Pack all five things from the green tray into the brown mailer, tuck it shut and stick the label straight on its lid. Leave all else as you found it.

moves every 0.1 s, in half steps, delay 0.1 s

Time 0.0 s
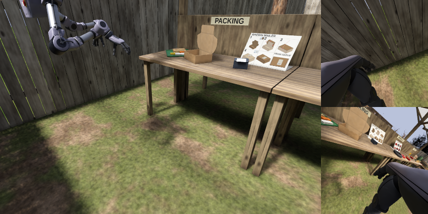C529 R427569590505600505600495502096t515488623i526605624m505606625r484606622l460602603e347542527 L325583780501600502587500451096t515512623i526395624m505394625r484394622l460398603e289524708

hold
E497491
E489467
E478433
E467400
E459376
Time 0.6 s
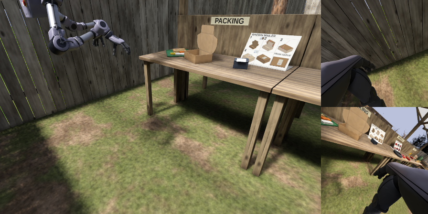C529 R427569590505600505600495502096t515488623i526605624m505606625r484606622l460602603e347542527 L325583780501600502587500451096t515512623i526395624m505394625r484394622l460398603e289524708

E457368
E459374
E467397
E478432
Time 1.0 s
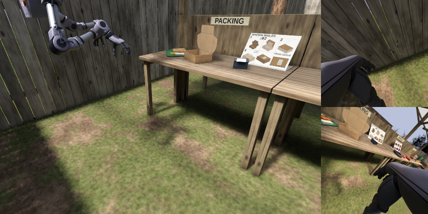C529 R427569590505600505600495502096t515488623i526605624m505606625r484606622l460602603e347542527 L325583780501600502587500451096t515512623i526395624m505394625r484394622l460398603e289524708

hold
hold
hold
hold
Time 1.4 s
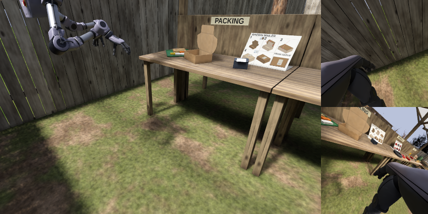C529 R427569590505600505600495502096t515488623i526605624m505606625r484606622l460602603e347542527 L325583780501600502587500451096t515512623i526395624m505394625r484394622l460398603e289524708

hold
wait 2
E508503
E526511
E553522
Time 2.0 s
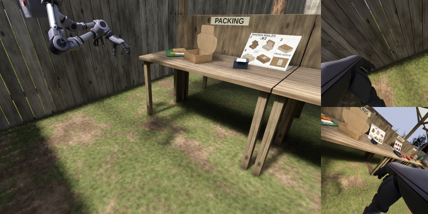C529 R427569590505600505600495502096t515488623i526605624m505606625r484606622l460602603e347542527 L325583780501600502587500451096t515512623i526395624m505394625r484394622l460398603e289524708

E582534
E609545
E633555
E652563
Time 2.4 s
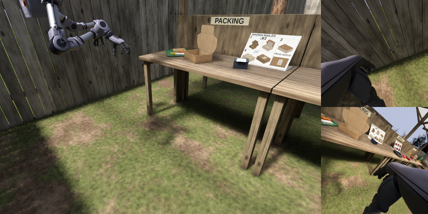C529 R427569590505600505600495502096t515488623i526605624m505606625r484606622l460602603e347542527 L325583780501600502587500451096t515512623i526395624m505394625r484394622l460398603e289524708

E663568
E669571
E668570
E660567
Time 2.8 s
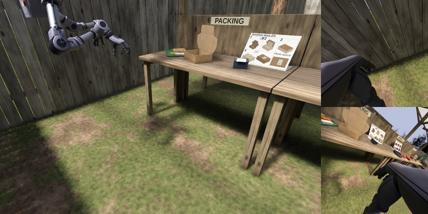C529 R427569590505600505600495502096t515488623i526605624m505606625r484606622l460602603e347542527 L325583780501600502587500451096t515512623i526395624m505394625r484394622l460398603e289524708

E645560
E626552
E601542
E571530
